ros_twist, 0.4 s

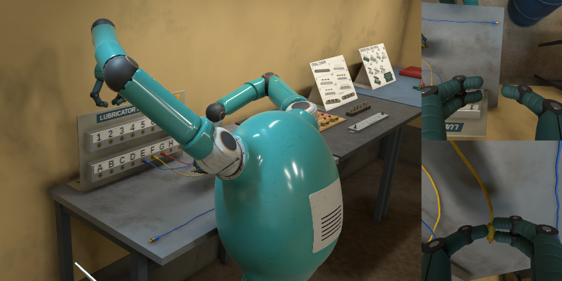R 360 -76 77, 9 23 -97, -92 39 1, 6, tips 0 -13 129, 12 9 130, -12 10 132. L 440 267 385, -13 1 -99, 1 100 1, 24, tips 0 22 129, 12 -20 130, -12 -20 130. Base. Camera -756 1201 861, 60 -72 -36, -75 -65 5

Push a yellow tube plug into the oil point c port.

right_twist: {linear: {x: 0.012, y: 0.214, z: 0.036}, angular: {x: -0.02, y: 0.00, z: -1.06}}
right_gripper: {position: 0.000}
right_thumb: {thumb_x: 0.000, thumb_y: 0.005, thumb_z: -0.004}
right_index: {index_x: 0.000, index_y: -0.003, index_z: -0.001}
right_middle: {middle_x: 0.000, middle_y: -0.005, middle_z: -0.003}
left_twist: {linear: {x: 0.000, y: 0.000, z: 0.000}, angular: {x: 0.00, y: 0.00, z: 0.00}}
left_gripper: {position: 0.024}
left_thumb: {thumb_x: 0.000, thumb_y: 0.000, thumb_z: 0.000}
left_index: {index_x: 0.000, index_y: 0.000, index_z: 0.000}
left_middle: {middle_x: 0.000, middle_y: 0.000, middle_z: 0.000}
cmd_vel: {linear: {x: 0.000, y: 0.000}, angular: {z: 0.000}}
